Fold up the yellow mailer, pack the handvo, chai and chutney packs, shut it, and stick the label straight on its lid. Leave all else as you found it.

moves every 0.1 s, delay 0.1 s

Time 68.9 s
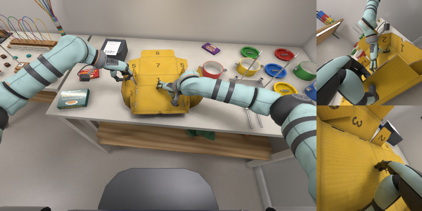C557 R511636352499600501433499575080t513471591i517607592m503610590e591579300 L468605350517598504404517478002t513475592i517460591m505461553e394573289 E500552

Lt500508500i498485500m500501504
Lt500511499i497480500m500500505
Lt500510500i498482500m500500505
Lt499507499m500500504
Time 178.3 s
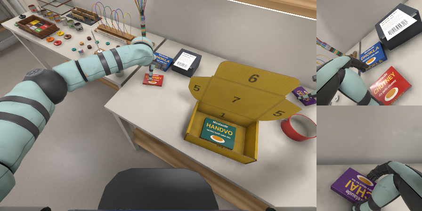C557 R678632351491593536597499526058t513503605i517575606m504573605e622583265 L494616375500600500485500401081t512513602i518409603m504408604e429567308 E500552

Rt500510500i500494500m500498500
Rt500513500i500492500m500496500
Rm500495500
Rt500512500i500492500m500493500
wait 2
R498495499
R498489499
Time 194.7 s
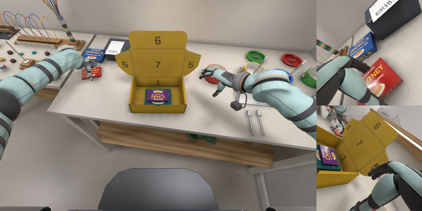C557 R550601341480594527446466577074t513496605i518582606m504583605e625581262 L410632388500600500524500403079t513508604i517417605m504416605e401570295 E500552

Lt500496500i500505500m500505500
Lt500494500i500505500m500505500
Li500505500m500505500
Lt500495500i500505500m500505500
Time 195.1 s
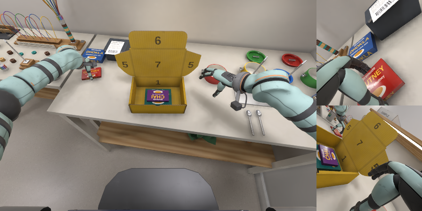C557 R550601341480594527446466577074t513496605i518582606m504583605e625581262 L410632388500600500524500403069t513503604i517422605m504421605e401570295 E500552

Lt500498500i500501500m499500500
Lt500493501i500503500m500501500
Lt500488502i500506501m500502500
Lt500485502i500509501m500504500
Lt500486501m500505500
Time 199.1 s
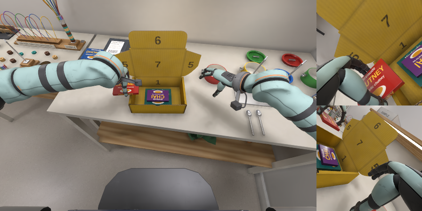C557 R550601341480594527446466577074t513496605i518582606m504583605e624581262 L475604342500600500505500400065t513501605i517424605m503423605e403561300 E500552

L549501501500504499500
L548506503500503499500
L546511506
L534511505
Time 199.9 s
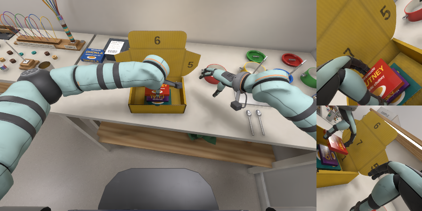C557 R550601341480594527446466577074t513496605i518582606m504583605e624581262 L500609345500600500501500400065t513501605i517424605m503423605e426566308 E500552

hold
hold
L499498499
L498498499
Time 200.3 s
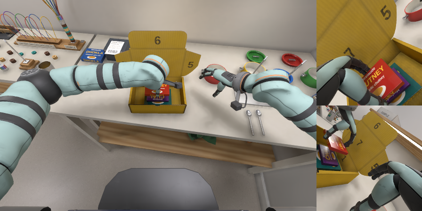C557 R550601341480594527446466577074t513496605i518582606m504583605e624581262 L500609345500600500501500400065t513501605i517424605m503423605e426566308 E500552

hold
hold
hold
L500510503
L501521507
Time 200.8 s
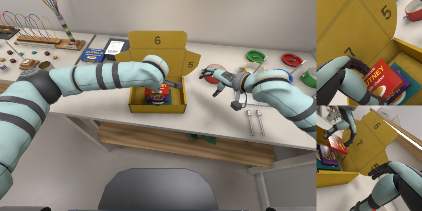C557 R550601341480594528446466577074t513496605i518582606m504583605e624581262 L500609345500600500501500400065t513501605i517424605m503423605e426567308 E500552

L500525505
L499524502t499487501m501504500e502510496
L499518500
L499511499
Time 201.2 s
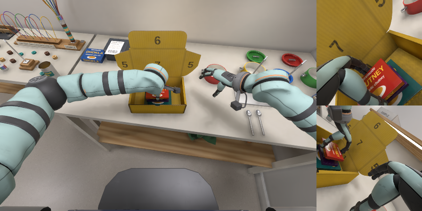C557 R550601341480594527446466577074t513496605i518582606m504583605e624581261 L500621347500600500501500400065t512501605i517424605m504423605e427572306 E500552

L499505499
hold
L499499499
hold
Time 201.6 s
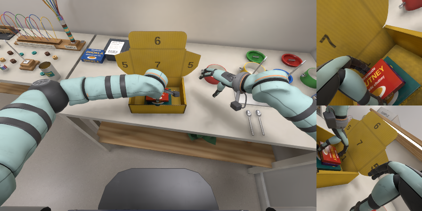C557 R550601341480594527446466577074t513496605i518582606m504583605e624581262 L501623347500600500501500400065t512501605i517424606m504423605e428573306 E500552

Lt501490501i500506501m500503500
Lt500497500i500502500m500501500
Lt500501500i500499500m500499500
Lt500501500i500499500m500499500
Lt500502500i500498500m500498500
Lt500502500i500498500m500497500
Lt500505499i500494500m500493500
Lt501506499i500493500m500492500
Lt501504500
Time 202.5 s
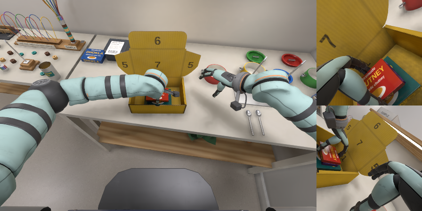C557 R550601341480594527446466577074t513496605i518582606m504583605e624581262 L501623347500600500501500400077t511506604i517418605m504417606e428573306 E500552

Lt501501500i500496500
hold
hold
hold
hold
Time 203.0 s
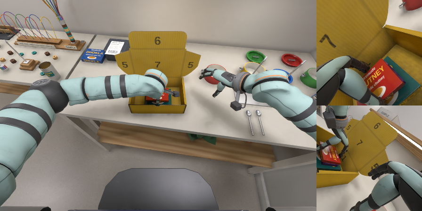C557 R550601341480594527446466577074t513496605i518582606m504583605e624581262 L501623347500600500501500400081t512509604i517414605m504413606e428573306 E500552

L499495499
L499476497
L499458493
L500456479
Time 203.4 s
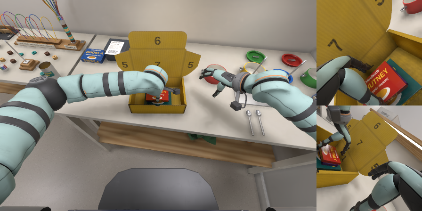C557 R550601341480594527446466577074t513496605i518582606m504583605e624581262 L500617347500600500501500400081t512509604i517414605m504413606e427571306 E500552

L499465468
L499480476
L499493490
R499499500
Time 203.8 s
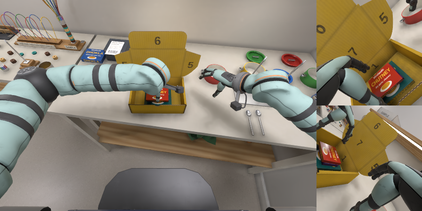C557 R550601341480594528446466577074t513496605i518582606m504583605e624581262 L501605338500600500501500400081t512509604i517414605m504413606e426565309 E500552

hold
hold
Lt515491502i501493497m500497500
Lt539470497i502483492m500486498
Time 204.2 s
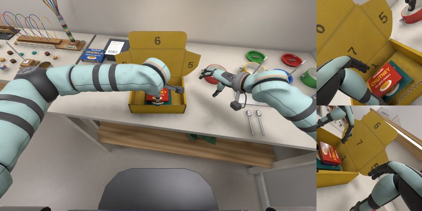C557 R550601341480594527446466577074t513496605i518582606m504583605e624581262 L501605337500600500501500400081t515507604i517413605m504412606e426565308 E500552

Lt549445483i504470480m500474492
Lt534428466i504472481m500466484
Lt501431461i503481484m500477486
Lt485453471i502493492m500488491
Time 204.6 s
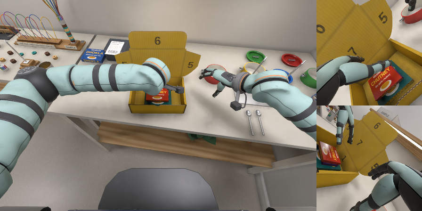C557 R550601341480594527446466577074t513496605i518582606m504583605e624581262 L501605337500600500501500400043t566437577i521384587m504378593e426565308 E500552

Lt483477487i501498497m500493493
Lt491491494i501497497
Lt494497499i500497497
Rt514509501i501506498m500503500
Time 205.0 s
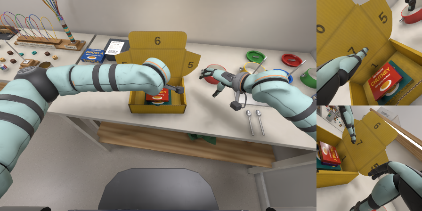C557 R550601341480594527446466577074t513496605i518582606m504583605e624581262 L501605337500600500501500400026t549413562i523379582m504372586e426565308 E500552

Rt539530496i502516494m500512499 Lt498499500i500499498
Rt548554481i504531483m500529493 Li500499498
Rt533569465i504530480m500536486
Rt500566461m500530485
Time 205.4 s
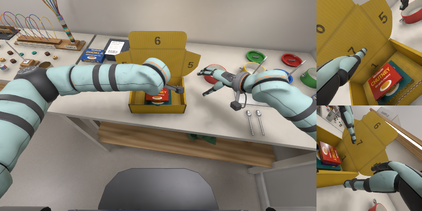C557 R550601341480594527446466577054t564543590i521610592m503610600e624581262 L501605337500600500501500400024t547413562i522381584m504371586e426565308 E500552

Rm500515490
Rt482521488i501504495m500507493
Ri500503497m500505495
R496496498t495503499 L499498498499500499500
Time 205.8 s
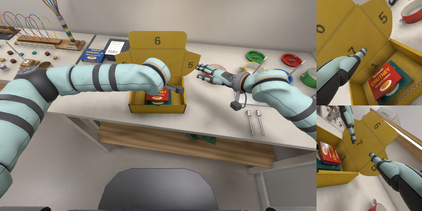C557 R550601341480594527446466577025t549586563i522620582m503627588e624581262 L501605337500600500501500400024t547413562i522381584m504371586e426565308 E500552

R478487495499505499500 L495494493495501494500
R460476493497510498500i500500499 L491491487490501489500
R451470493497513498500i500501498 L487490484488501486500
R449469493497513499500 L486490485487501486500
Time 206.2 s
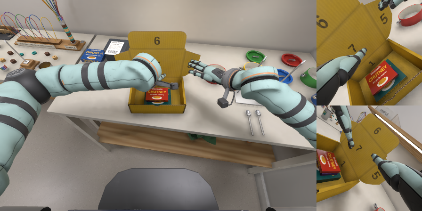C557 R535593339485595526455470584025t547587563i522620582m503629586e614584276 L498602333514598488499488401024t547413562i522381584m504371586e417566305 E500552

R451469493497513499500i500501499 L487489486487501486500
R453469494497513498500e442491555 L488489486487501486500
R458464497498513498500 L488490486487501486500
R464460501498513498500i501502498 L487491487487501486500
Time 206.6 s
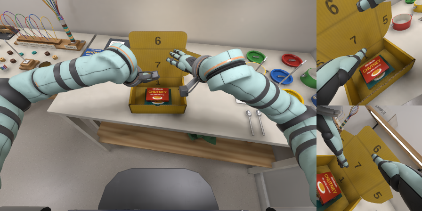C557 R516579336492597525472474592025t547587563i522621582m503629586e591580299 L494598326534589469493470405024t547413562i522381584m504371586e406567299 E500552

R472459510497512499500 L486491487487501486500
R481461521498510499500 L486492487487501486500
R491474533499506500500 L487494488487502486500
R498489538 L488496489487501486500
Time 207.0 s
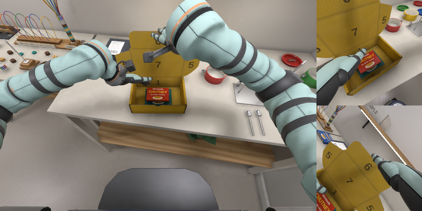C557 R507565345497598522485478596025t547587563i523621581m503629586e576565310 L488595320551572452482455413024t547413562i522381584m504371586e396571290 E500552

R502497525 L490500491487501487500
R503498509 L492503492487501487500
R502499500501500500500 L494506495487501486500
L497509498488501487500
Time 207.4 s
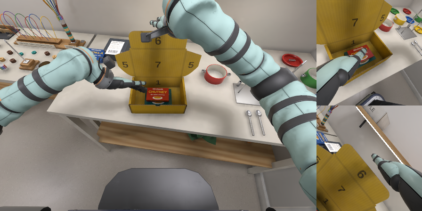C557 R506564352497598521485478596025t547587563i523621581m503629586e574565310 L485595317562552441472444422024t547413562i522381584m504371586e391575283 E500552

L502513498492501491500
L505513497
L504508497
L502502498500500500500
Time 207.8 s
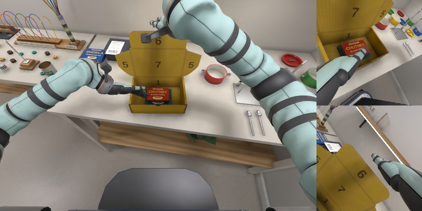C557 R506564352497598522485478596025t547587563i523621581m503629586e574565310 L485600316566539436465441428024t547413562i522381584m504371586e392582279 E500552

hold
hold
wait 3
L502498499
hold
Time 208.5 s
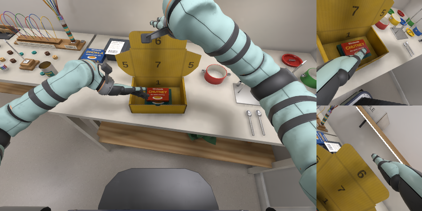C557 R506564352497598522485478596025t547587563i523621581m503629586e574565310 L486600316566539436465441428024t547413562i522381584m504371586e392582279 E500552

hold
hold
R500506499 L500512496
R500514498 L499523494
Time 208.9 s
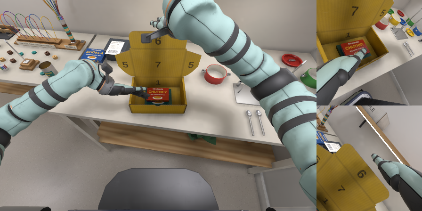C557 R506565352497598522485478596025t547587563i523621581m503629586e574565310 L486601316566539436465441428024t547413562i522381584m504371586e392582279 E500552

R500515495 L500519494
R501512491502500500500 L501511494
R501513480508500501500 L501504493e501507495
R501514471515500502500 L500500492
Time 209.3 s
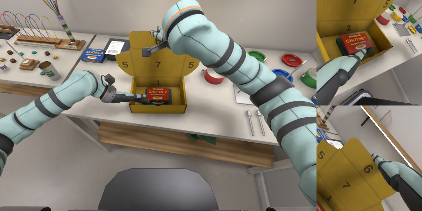C557 R506572348497596527485472595025t547587563i523622580m503629586e577572307 L486609313566539436465441428024t547413562i522381584m504371586e393587274 E500552

R501516472517500502500i500499501
R500518478517500502500 L501498497
R499522487517500503500i499498502m500500499
R499526495517500503500
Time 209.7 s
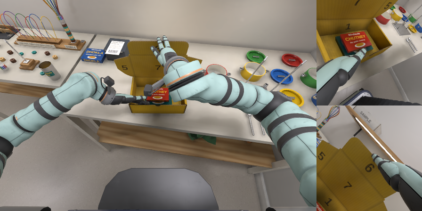C557 R506579340492584553488446584027t547587563i523623578m503630584e582581302 L486609312566539436465441428024t547413562i522381584m504371585e392588274 E500552

R500530500516500502500m500499501 Li500500499
R501533503514500501500i499496505m500499502e512504493 Li500498497
R501538504511500501500i499494508e508505493
R500541505509500501500i499492510m500495507e503509492 Li501497496
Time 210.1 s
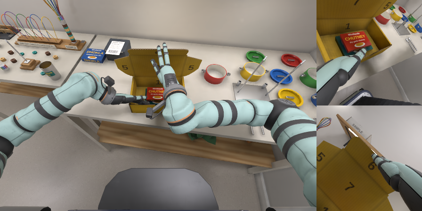C557 R505591341489567573490426566029t547587563i523625576m504633580e587584299 L486609313566539436465441427024t547413562i522381584m504370585e393588275 E500552

R500537504509500501500i499493507m500494507e500509493 Lm500501501
R500533503509500501500i499493506m500496505e497509494 Li500500499
R501531506510500501500i499495503m500499502e495509496
R501529509509500501500i499497502e493509497
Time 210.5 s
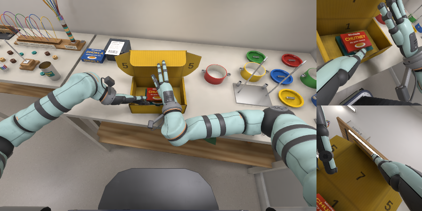C557 R505605342488554583492416553024t547587563i523619582m504629586e586589295 L486609312566539436465441428023t547413562i522382585m504371586e392588274 E500552

R501518507505500501500i499497501m500501499 Li500497496
R501506503501500500500i500499500m500499501
Li500497495
Ri500501499m500498502
